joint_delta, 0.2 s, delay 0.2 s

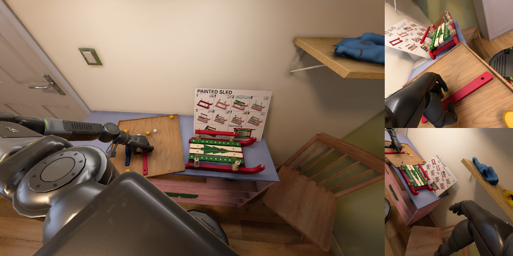R joints 73 59 -30 78 95 -103 -36, 470 -399 410, 0 0 -100, 57 82 0, 96, tips 15 -12 123, 21 106 124, 4 106 125, -13 107 122, -28 104 102. L joints 84 105 -133 103 140 -26 -93, 207 474 24, -1 0 -100, -74 67 1, 16, tips 17 -25 106, 17 -69 107, 6 -43 74, -10 -40 66, -21 -39 59. Torso joints 369. Base. Head 34 49. Camera 56 45 659, 54 37 -75, 57 -82 0

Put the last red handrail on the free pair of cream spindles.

L564472403469567521430500t500500499i500500500m500500500r500499500l499500500 B500500500 E499500
